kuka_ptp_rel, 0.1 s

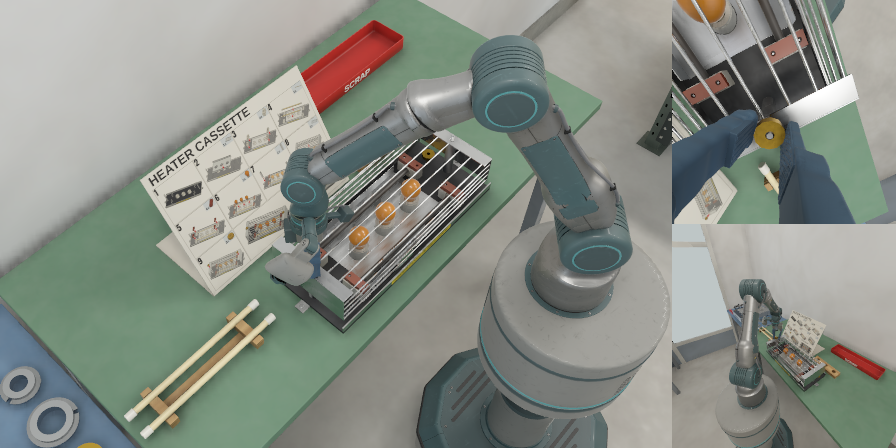R joints -40 25 108 10 48 -14, 399 354 127, -9 9 -99, -74 67 12, 28. Torso joints 173. Base. Camera -171 858 1347, 41 -41 -82, -72 -69 -2

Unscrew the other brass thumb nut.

PTP_REL {A1 -0.18, A2 0.29, A3 -0.50, A4 -1.03, A5 1.28, A6 -10.61}
GRIP(19.1)
